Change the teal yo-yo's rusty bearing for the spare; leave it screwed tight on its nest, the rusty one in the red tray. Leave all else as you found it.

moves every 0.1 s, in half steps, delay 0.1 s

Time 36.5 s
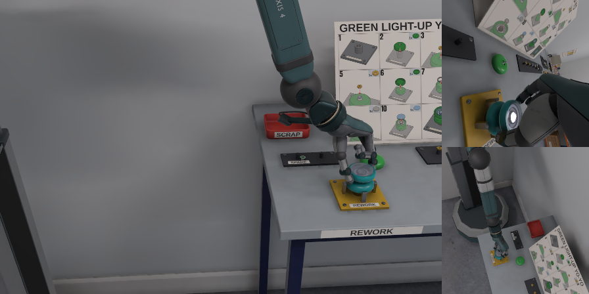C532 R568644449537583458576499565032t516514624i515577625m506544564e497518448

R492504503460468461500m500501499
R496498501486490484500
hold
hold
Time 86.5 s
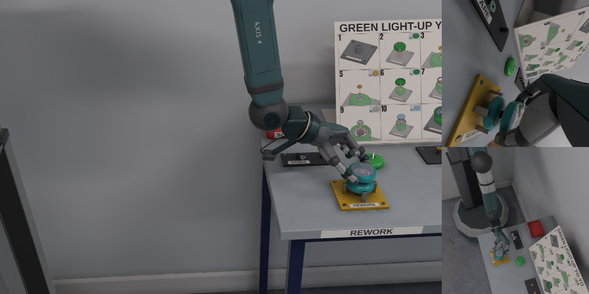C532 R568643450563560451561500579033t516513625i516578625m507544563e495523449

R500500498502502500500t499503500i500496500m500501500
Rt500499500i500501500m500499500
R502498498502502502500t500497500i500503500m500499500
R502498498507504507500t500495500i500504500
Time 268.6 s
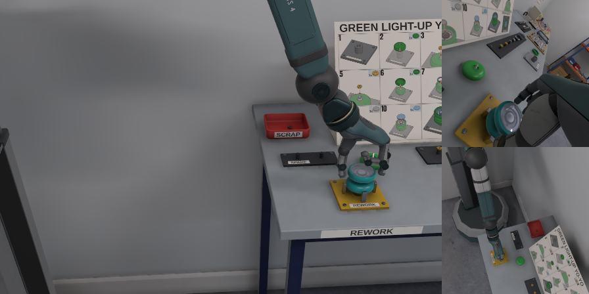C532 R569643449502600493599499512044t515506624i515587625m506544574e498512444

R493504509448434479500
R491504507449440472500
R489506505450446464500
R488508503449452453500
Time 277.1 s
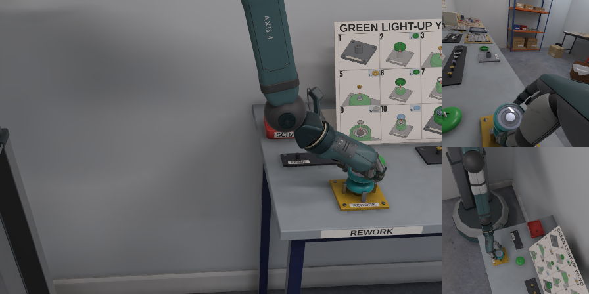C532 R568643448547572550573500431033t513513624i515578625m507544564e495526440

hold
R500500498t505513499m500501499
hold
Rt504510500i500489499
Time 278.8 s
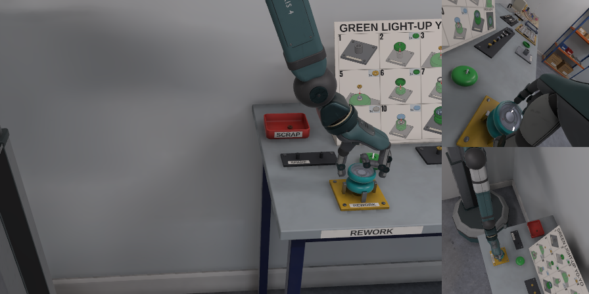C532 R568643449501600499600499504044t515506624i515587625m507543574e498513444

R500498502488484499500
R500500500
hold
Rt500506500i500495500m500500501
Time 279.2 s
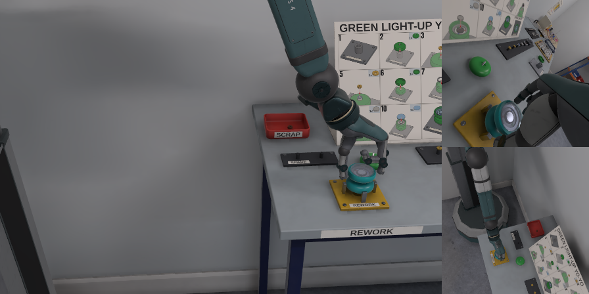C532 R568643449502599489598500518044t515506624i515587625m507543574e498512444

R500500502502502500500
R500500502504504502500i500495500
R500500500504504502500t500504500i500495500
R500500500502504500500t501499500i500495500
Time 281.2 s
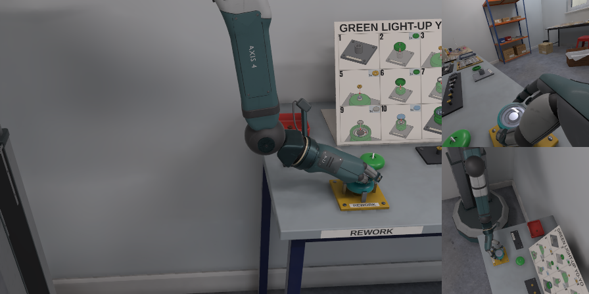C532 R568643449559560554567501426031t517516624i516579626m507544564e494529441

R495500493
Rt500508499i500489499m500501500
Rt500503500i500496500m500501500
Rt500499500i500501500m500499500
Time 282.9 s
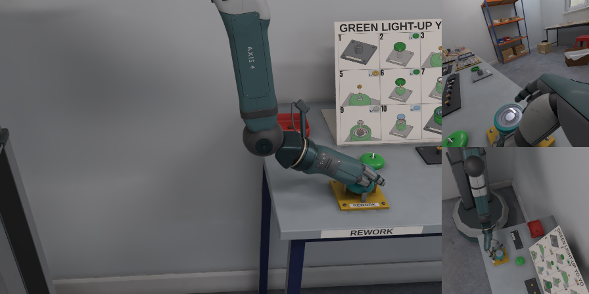C532 R567643448560559554567501426051t515502625i515592626m507544574e494527440

R496434500492496499500
R492426501486492500500
R486440502478488501500
R481462504472484501500
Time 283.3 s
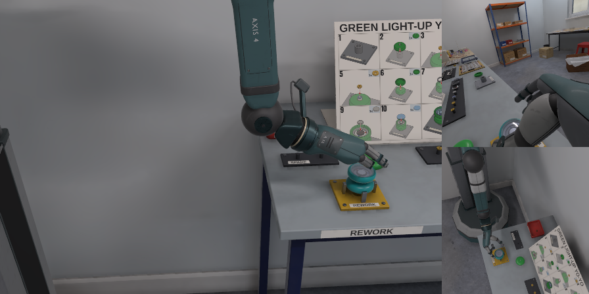C532 R566628448557564552570495428051t515502625i515592626m507544574e498511440

R481474506470482500500
R481476506470482500500
R481476504470484498500
R481476504472484499500
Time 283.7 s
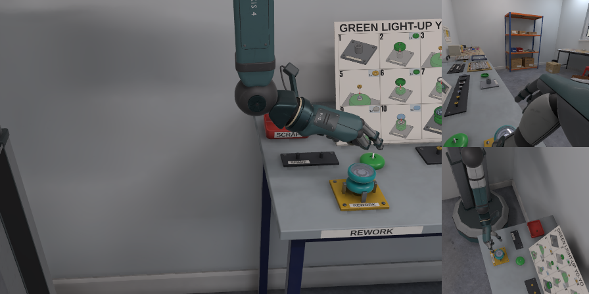C532 R562623448552574544577482439051t515502625i515592626m507544574e499505440

R479478504472484501500
R481476504470482500500
R481476504470482500500
R479478504470482500500
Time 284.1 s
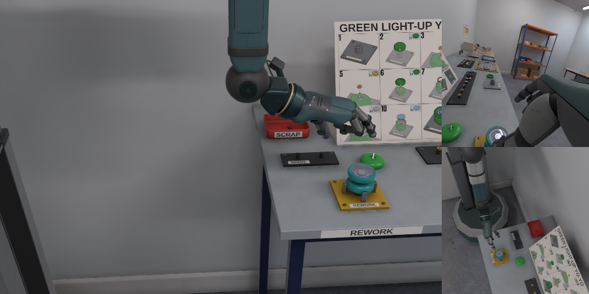C532 R557619448547582532584469455051t515502625i515592626m507544574e499498441

R479478504472482501500
R481478504472484501500
R481478504472482501500
R481480504472484499500
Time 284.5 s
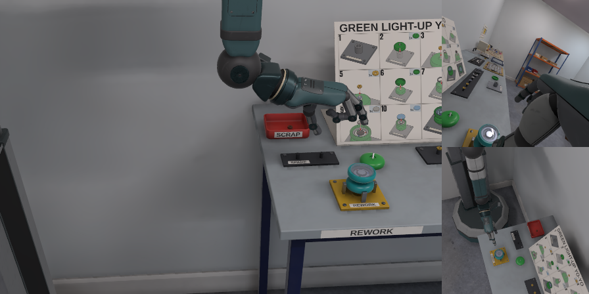C532 R552613448543588517589461477051t515502625i515592626m507544574e499490442

R488488503484490500500
hold
R500500502500500500500
hold
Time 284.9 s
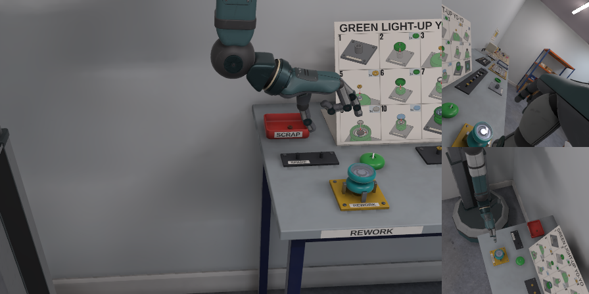C532 R550611448543590511590459487051t515502625i515592626m507544574e498488442

hold
hold
hold
hold
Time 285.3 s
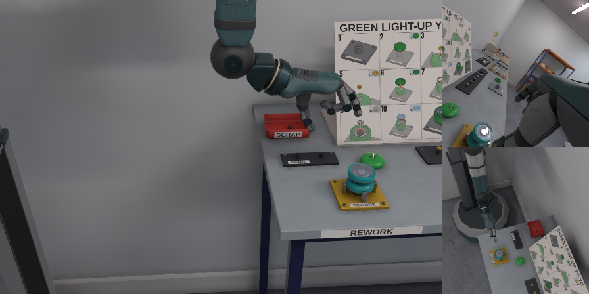C532 R550611448543590511590459487051t515502625i515592626m507544574e498488442

hold
hold
hold
hold
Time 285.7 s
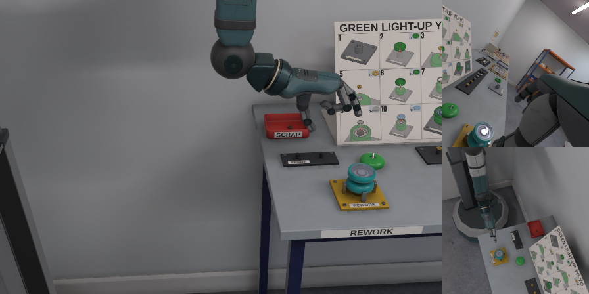C532 R550611448543590511590459487051t515502625i515592626m507544574e498488442

done
